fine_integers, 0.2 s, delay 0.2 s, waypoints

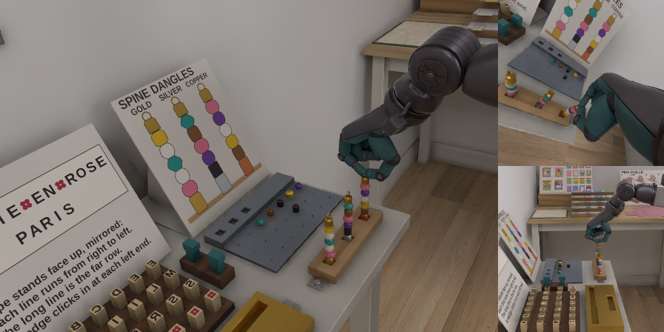R 640 195 889, -5 -3 -100, 98 19 -6, 0, tips 18 40 102, 20 52 101, 7 32 73, -8 29 66, -17 31 59. Base. Camera 186 635 1300, 76 -39 -51, -51 -85 -11
63969,19504,88854,-19862,-24076,873,0,1760,3987,10209,2000,5211,10118,678,3236,7350,-765,2938,6620,-1734,3080,5917,0,0,0

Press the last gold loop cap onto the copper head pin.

63953,19508,89138,-19852,-24071,957,84,1852,4328,10203,1984,5013,10137,674,3242,7371,-781,2939,6508,-1670,3093,6023,3,-6,-2
